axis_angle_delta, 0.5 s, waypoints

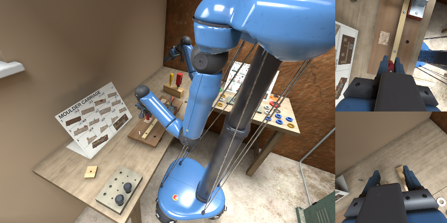R 466 -451 345, 59 -26 -76, -41 -91 0, 66. L 380 54 175, 3 -37 -93, -100 -6 -1, 20. Base. Camera 18 721 814, 26 -73 -63, -92 -39 8

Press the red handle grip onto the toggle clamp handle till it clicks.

right position: 0.0 0.0 0.0
left position: -4.2 -19.1 5.1; rotation: -0.07 0.05 -1.00 25.4; gripper: 0.0
base: 0.0 0.0 0.0
